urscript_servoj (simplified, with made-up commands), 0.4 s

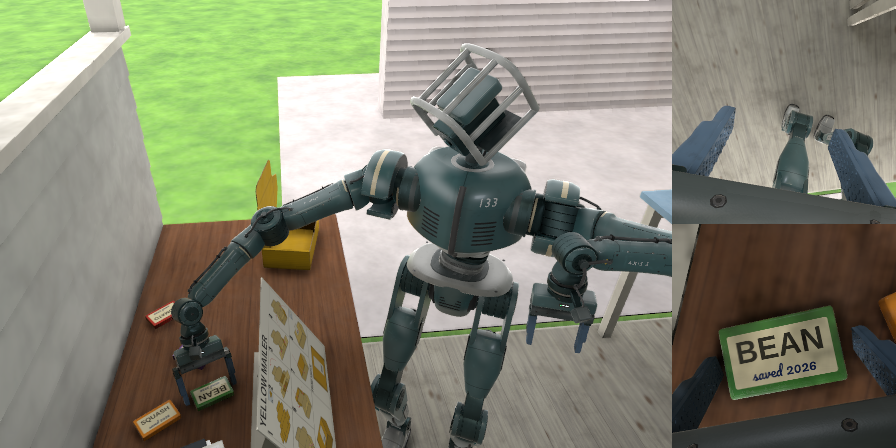R joints 62 53 -82 40 118 -61 -81, 551 -479 799, 26 35 -90, 82 -58 1, 110. L joints 116 66 -98 131 103 -96 71, 340 254 1074, 9 6 -99, 11 -99 -5, 80. Torso joints 411. Base. Camera 1172 139 1839, -76 -34 -56, -40 92 0
right: servoj([1.0905, 0.9255, -1.4239, 0.6981, 2.0561, -1.0697, -1.4156])
right: rq_move(0)
left: servoj([2.0263, 1.1527, -1.7040, 2.2906, 1.7898, -1.6803, 1.2355])
left: rq_move(69)
set_torso([0.411])
set_base([0.000, 0.000, 0.0000])

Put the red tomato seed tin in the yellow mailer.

right: servoj([1.0905, 0.9262, -1.4242, 0.6992, 2.0561, -1.0690, -1.4151])
right: rq_move(51)
set_base([0.000, 0.000, -0.0001])
